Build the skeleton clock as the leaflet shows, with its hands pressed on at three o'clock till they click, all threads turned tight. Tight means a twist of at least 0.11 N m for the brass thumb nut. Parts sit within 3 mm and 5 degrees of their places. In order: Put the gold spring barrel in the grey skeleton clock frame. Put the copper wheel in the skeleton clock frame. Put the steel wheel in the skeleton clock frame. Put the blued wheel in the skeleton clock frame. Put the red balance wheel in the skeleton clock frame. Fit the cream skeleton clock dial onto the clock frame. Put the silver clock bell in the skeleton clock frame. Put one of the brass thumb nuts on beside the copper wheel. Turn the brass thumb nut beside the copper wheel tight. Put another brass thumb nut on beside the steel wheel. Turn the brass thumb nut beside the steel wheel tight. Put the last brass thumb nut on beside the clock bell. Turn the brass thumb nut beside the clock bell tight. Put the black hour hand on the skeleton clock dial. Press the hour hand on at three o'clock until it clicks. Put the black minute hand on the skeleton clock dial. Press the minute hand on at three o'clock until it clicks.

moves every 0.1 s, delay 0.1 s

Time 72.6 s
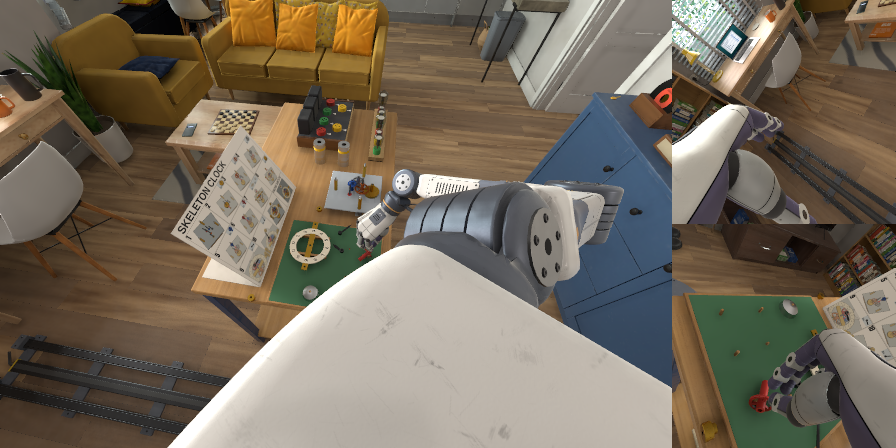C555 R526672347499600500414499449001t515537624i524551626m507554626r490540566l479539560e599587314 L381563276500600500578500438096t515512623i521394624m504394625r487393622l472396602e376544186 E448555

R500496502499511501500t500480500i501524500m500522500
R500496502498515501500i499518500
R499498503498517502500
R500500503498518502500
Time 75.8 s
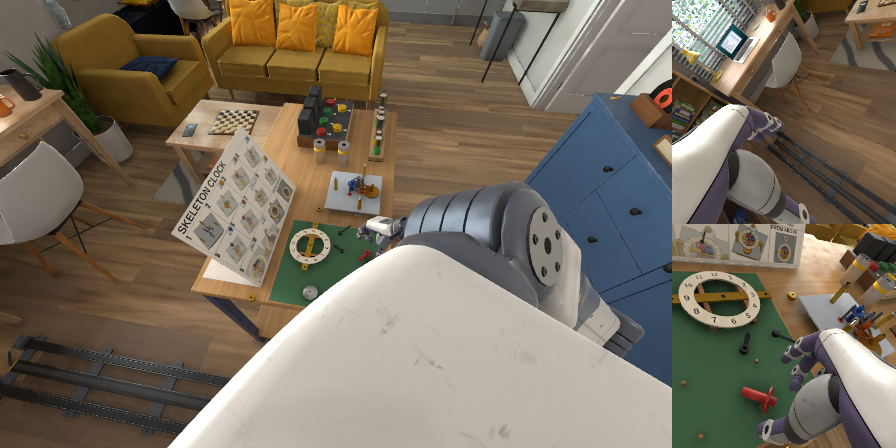C555 R526676350483598488445500584058t515500625i519596626m505551603r490540566l479539560e596607272 L381563276500600500578500438096t515512623i521394624m504394625r487393622l472396602e376544186 E448555

Ri497506498
Rm500500492
hold
Rm500500499
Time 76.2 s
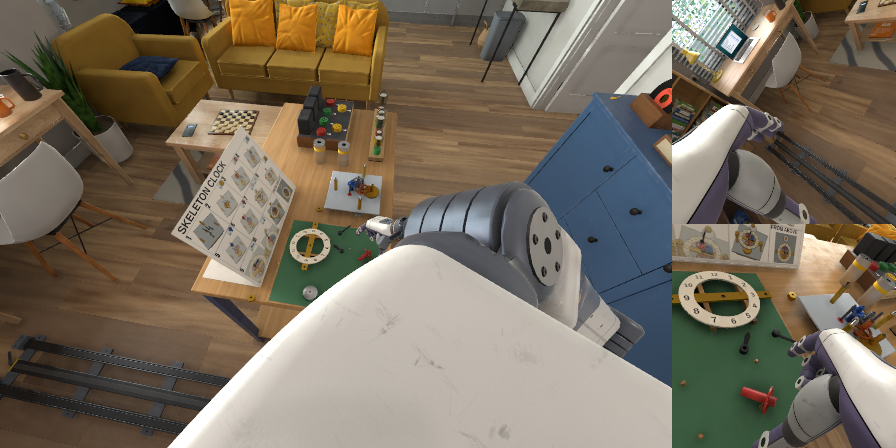C555 R526676350483598488445500584072t515488623i515605623m506544574r490540566l479539560e595607272 L381563276500600500578500438096t515512623i521394624m504394625r487393622l472396602e376544186 E448555

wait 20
R500502499t500517502i499481502
R500503499
R500504500t500515501i500485501
R499504500501500499500t500510500i500488500
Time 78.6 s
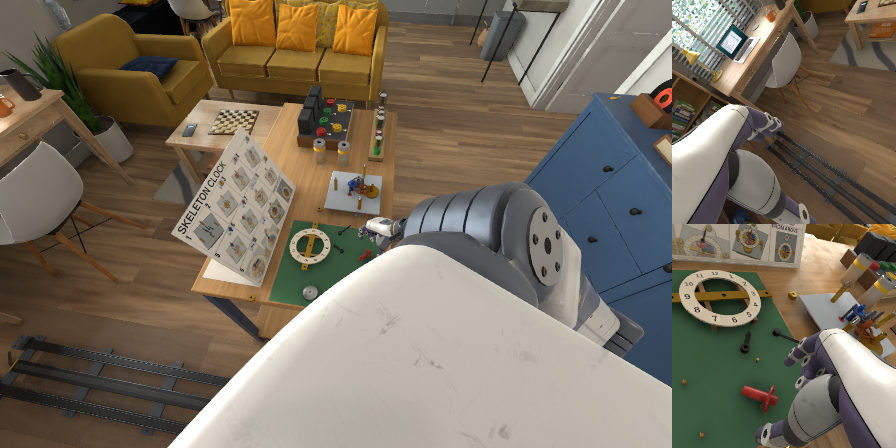C555 R526677349483598488445500584048t515503625i515588625m506544574r490540566l479539560e595607272 L381563276500600500578500438096t515512623i521394624m504394625r487393622l472396602e376544186 E448555

R499504500t500511500i500494500
R499503499t500505500i500495500
R500503500t500503500i500497500
R500504500t500502500
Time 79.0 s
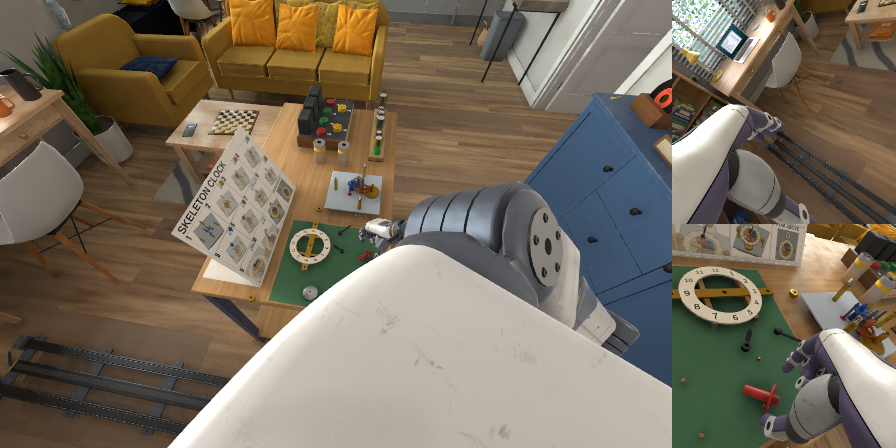C555 R526678349484598489445500584035t515512625i515580625m506544574r490540566l479539560e595608272 L381563276500600500578500438096t515512623i521394624m504394625r487393622l472396602e376544186 E448555

R500504500
R500504500t500499500
R500504500501500499500t501504499i501495499m500500499r500500499l500500499
R500505500t500502500i500499500m500499500r499500500l500501500
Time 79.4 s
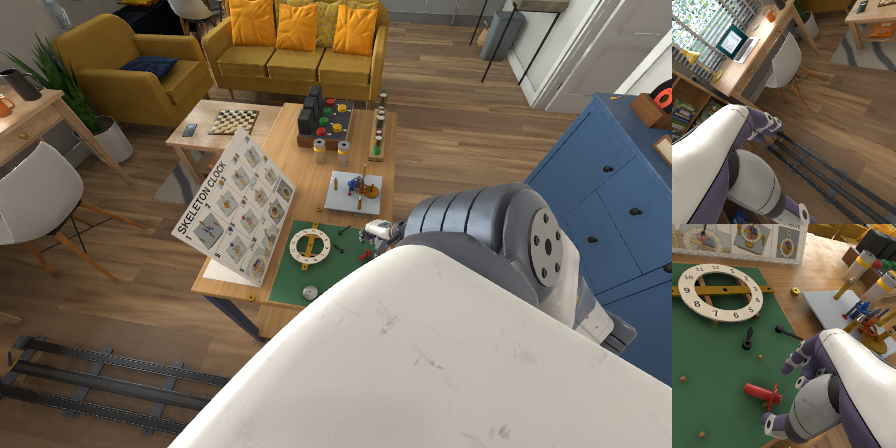C555 R526680349484598489445500584032t515514625i515578625m506544574r490540566l479539560e594608272 L381563276500600500578500438096t515512623i521394624m504394625r487393622l472396602e376544186 E448555

R500509499t500505500i500496500m500500499r500500499
R500513500t500501500i500502500m500500501r500500501l500500501
R500513500i500502500
R500510500t500499500
